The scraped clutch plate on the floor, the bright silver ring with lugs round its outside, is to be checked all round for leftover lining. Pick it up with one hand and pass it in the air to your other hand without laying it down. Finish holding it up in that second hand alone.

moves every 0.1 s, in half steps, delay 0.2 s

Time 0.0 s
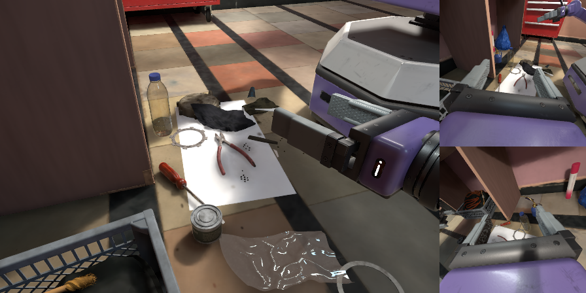C537 R492522451432529433435519574094e594525539 L525545325443507582582512556094e613481291

hold
R498504488503500497500
R495508473508500494500
R489526447515498484500
R484550422523498478491
R481566416528498474500
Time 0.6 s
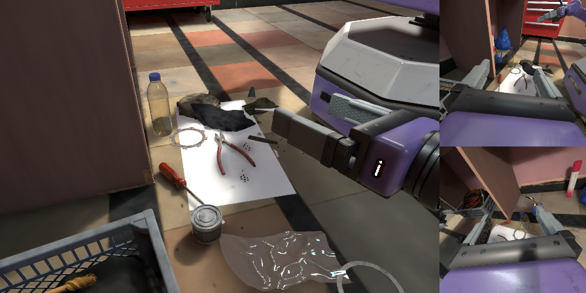C537 R492523449433532433435518574094e591524540 L525545325443507582582512556094e613481291

R485570426527498477500
R485568442526500478500
R485570452526500478490e366294454
R484584450529500475500e361286414
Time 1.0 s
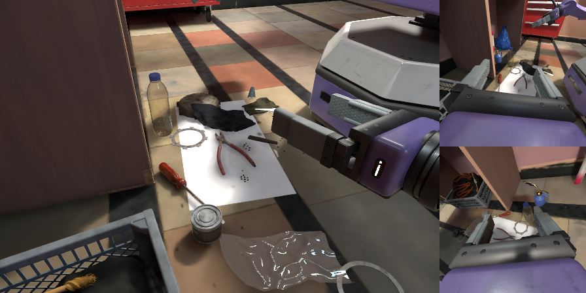C537 R489533436440550438436517575085e570511541 L525546325443507582582512556094e613481291

R487598438531498471491
R490612424534496469500
R494620421534496466491
R495624426534496466500
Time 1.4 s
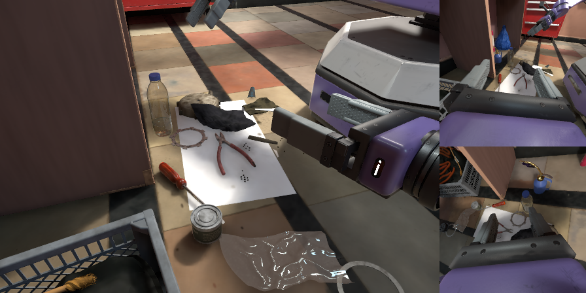C537 R486547428448567448439513578066e548479530 L525545325443507582582512556094e613481291

R494624431534496466490
R494626437535496467500
R492626441537496466491
R493626446537496466500
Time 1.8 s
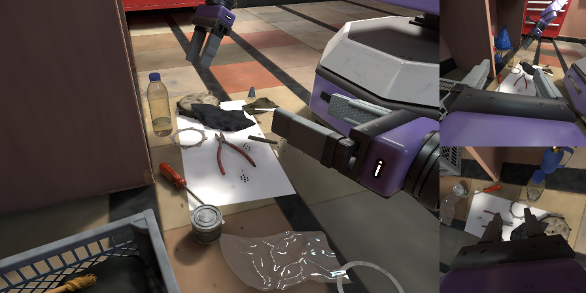C537 R485567416463585462439509579047e529468502 L525546325443507582582512556094e613481291

R496626449534498466500
R498628454534498466500
R500628460534498466500
R502622469531496468500
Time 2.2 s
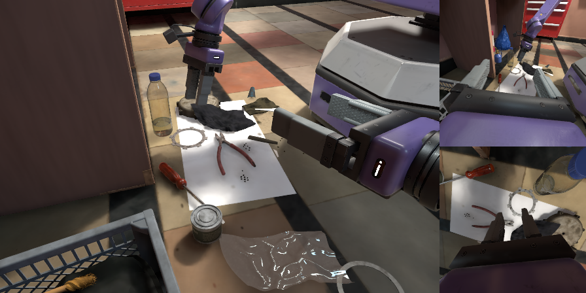C537 R483588407481596481439504579038e520476477 L525546325443507582582512556094e613481291

R505608478525498474500
R505582488517498483500
R503556495
hold
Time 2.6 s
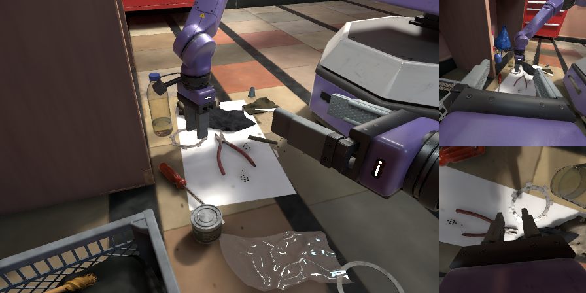C537 R484608402498600498438501578038e520497459 L525546325443507582582512556094e613481291

R498512501
hold
hold
hold
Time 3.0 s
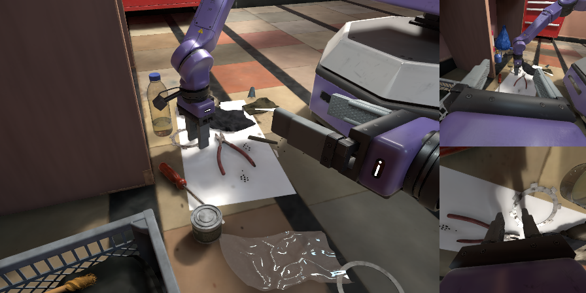C537 R484613402500600500438500578038e522505454 L525546325443507582582512556094e613481291

hold
R500502500
R500508500
R503512500
R503514500
R503514500
R500516500
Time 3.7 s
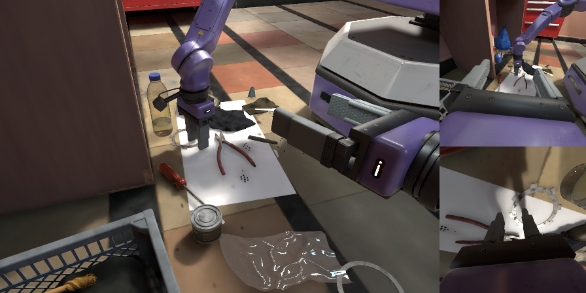C537 R484614402500600500438500578038e522505454 L525546325443507582582512556094e613481291

R500516500500500500497
R500500500
hold
hold
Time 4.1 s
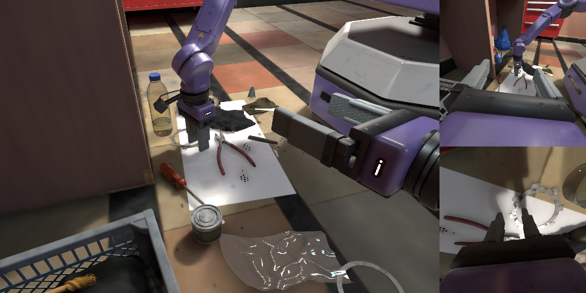C537 R484615402500600500438500578036e522507454 L525545325443507582582513556094e613481291

hold
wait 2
R500500500500500500490
R500500500500500500490
R500500500500500500490
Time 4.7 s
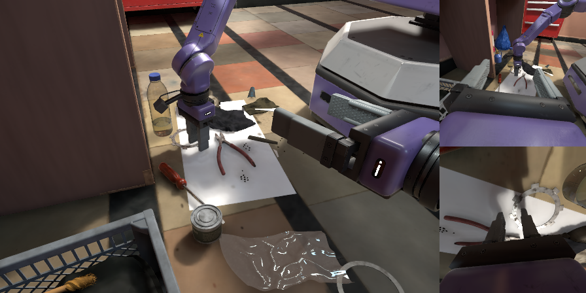C537 R484615402500600500438500578035e522506454 L525546325443507582582512556094e613481291

R500500500500500500490
R500500500500500500490
R500500500500500500492
R500500500500500500492
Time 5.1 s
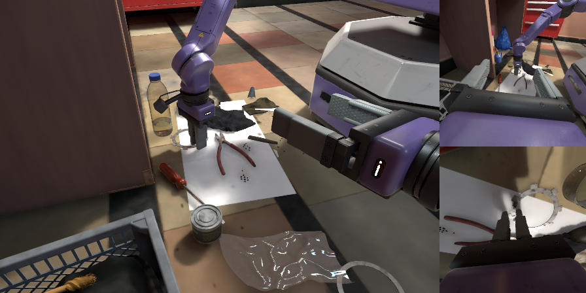C537 R484615402500600500438500578016e522506454 L525545325443507582582512556094e613481291

R500500500500500500492
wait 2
R506494498
R513486494
R519474492498494504500
R522464489495488510500
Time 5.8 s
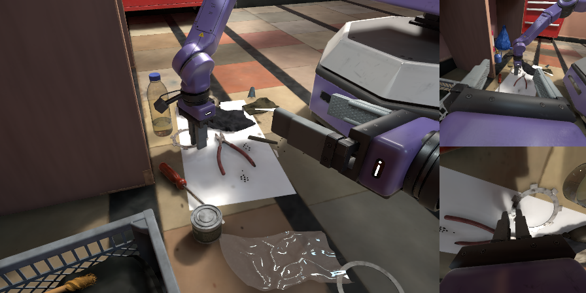C537 R484614402500600500438500578016e522506454 L525546325443507582582512556094e613481291

R521458487493480516494
R517462489491478518500
hold
hold
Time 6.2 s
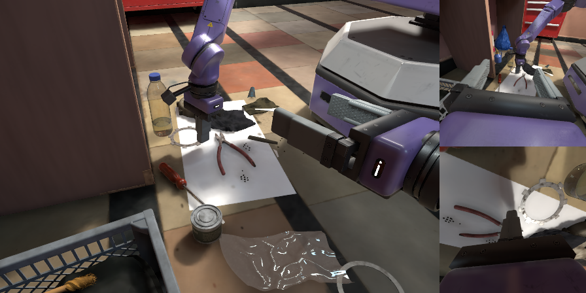C537 R488609400494600497432498574000e521499456 L525546325443507582582512556094e613481291

hold
hold
hold
R491504505502502496532
R483508511503504495537
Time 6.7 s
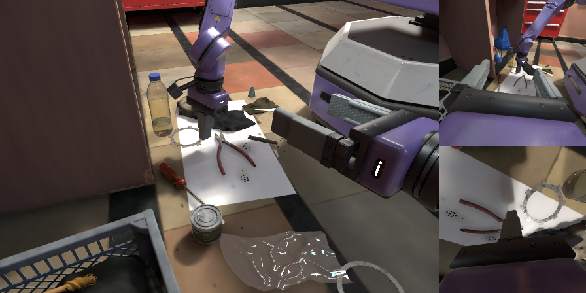C537 R489607399490599495429497570000e520495458 L525546325443507582582512556094e613481291

R475520516507508489500
R474528519507510486500
R480532517507510486500
R488528510504508489500
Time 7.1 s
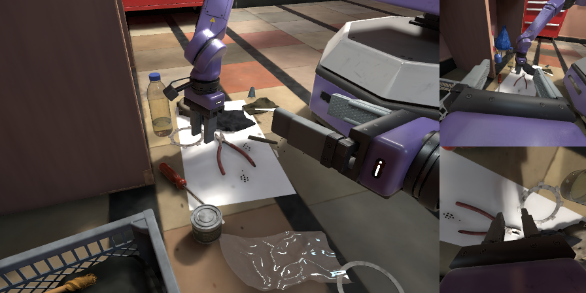C537 R486608401493600497430498571037e520497458 L525545325443507582582512556094e613481291

hold
R498508501
hold
hold
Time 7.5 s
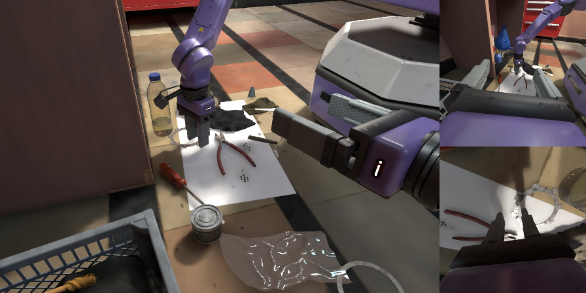C537 R484613403500600500433500575037e521504456 L525546325443507582582512556094e613481291

R500502500
R498506501501500502500
R498510501
R498512501
R500514500
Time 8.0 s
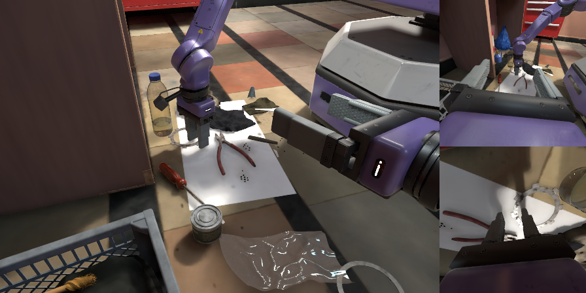C537 R484613403500600500434500575037e521505456 L525546325443507582582512556094e613481291

R500514500
R500514500
R500500500
hold
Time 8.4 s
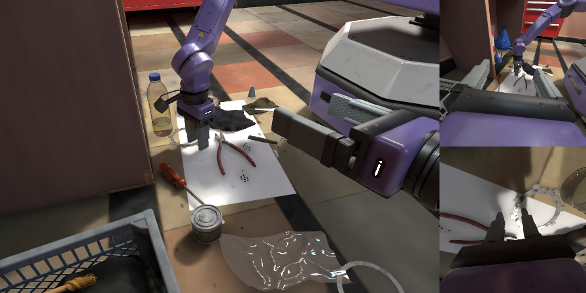C537 R484615403500600500434500575037e522506455 L525545325443507582582512556094e613481291

hold
hold
hold
hold
R500500500500500500496
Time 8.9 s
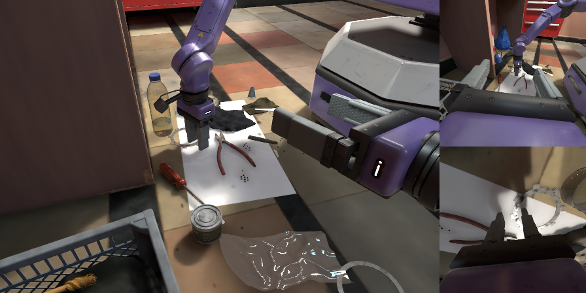C537 R484615403500600500434500575037e522506455 L525546325443507582582512556094e613481291

hold
R500500500500502500496
hold
R500500500500500500496
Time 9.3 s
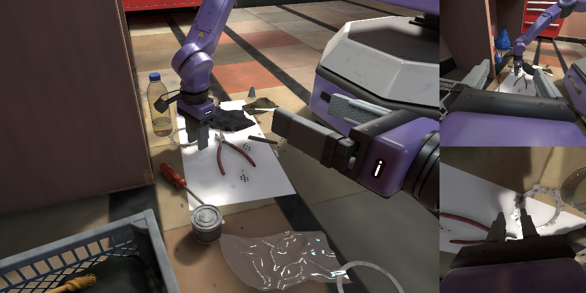C537 R484615403500600500434500575029e522506455 L525546325443507582582512556094e613481291

hold
R500500500500500500496
hold
R500500500500500500496
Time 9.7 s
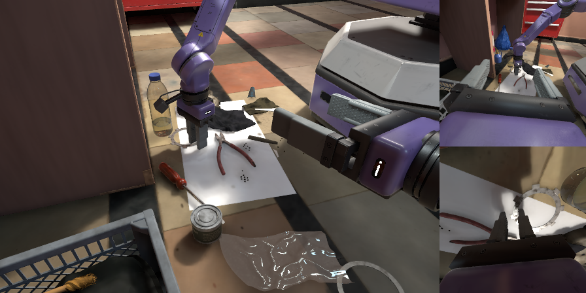C537 R484615403500600500434500575021e522506455 L525546325443507582582512556094e613481291

hold
R500500500500500500496
hold
R500500500500500500496
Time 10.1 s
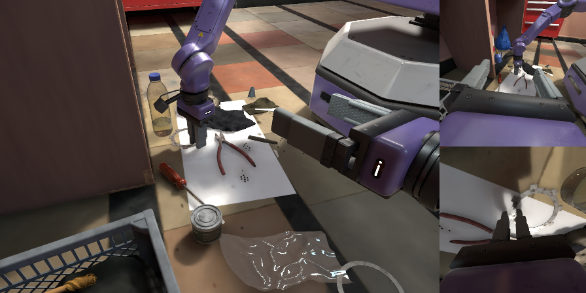C537 R484615403500600500434500575017e522506455 L525546325443507582582512556094e613481291

R500500500500500500505
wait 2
R506494498 L500500500500500500460
R513486494 L500500500500500500460
R519472492498494504500 L500500500500500500460
R521462487496488511500 L500500500500500500486
R521454485491478518497 L497502505498500494500
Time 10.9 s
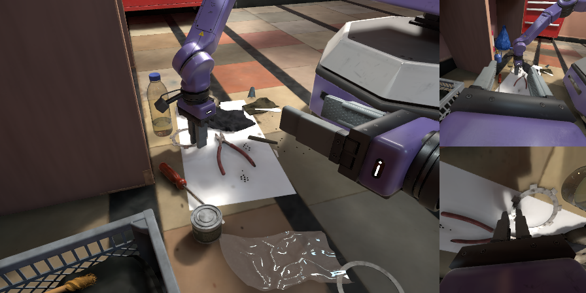C537 R484614402500600500434500575016e522505455 L525546325443507582582512556054e613481291

R518460484491478518500 L497502508498500491500
R512474492493484514497
R506488498497492505500
R502496499
